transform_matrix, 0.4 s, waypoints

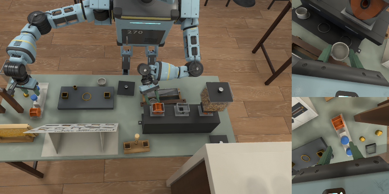R 456 -632 158, 0 0 -100, -18 -98 0, 55. L 488 60 104, 66 31 -68, 40 -92 -3, 55. Base. Camera 1098 -108 1210, -50 10 -86, 5 100 8
right matrix: 0.983 -0.181 0.003 0.456 -0.181 -0.983 0.004 -0.632 0.002 -0.005 -1.000 0.158; gripper: 0.055
left matrix: 0.633 0.396 0.665 0.488 0.251 -0.918 0.307 0.060 0.732 -0.028 -0.681 0.104; gripper: 0.055
base: 0.000 0.000 0.000

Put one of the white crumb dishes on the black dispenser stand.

right matrix: 0.984 -0.181 0.003 0.446 -0.181 -0.984 0.004 -0.651 0.002 -0.004 -1.000 0.144
left matrix: 0.582 0.534 0.613 0.525 0.346 -0.845 0.407 0.063 0.736 -0.025 -0.677 0.080; gripper: 0.048
